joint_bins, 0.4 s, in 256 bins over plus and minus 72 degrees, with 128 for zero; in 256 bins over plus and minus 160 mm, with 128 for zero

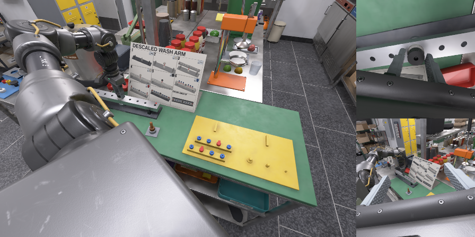R joints 111 38 -55 143 -40 -11 -47, 325 11 581, 20 97 -10, 97 -19 15, 110. L joints 24 95 -44 75 -71 9 83, 281 755 90, 0 0 -100, -16 99 0, 41. Torso joints 818. Base. Head 50 49. Camera 100 60 631, 42 50 -75, 76 -64 0

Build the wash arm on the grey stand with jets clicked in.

128 128 128 128 128 128 128 255 133 128 124 128 128 128 210 94 128 128 128 128 128 128
